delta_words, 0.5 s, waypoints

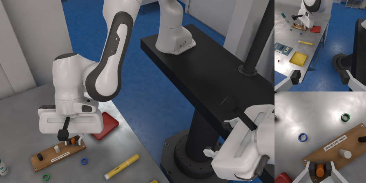R -214 677 443, 0 87 -50, -100 0 0, 21. L 191 474 318, -60 64 49, 63 0 77, 80. Camera 702, 0 71 70, 100 0 0

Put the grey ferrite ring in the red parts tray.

R right 6 up 40 away 7 tipaway 0 close 10 L right 0
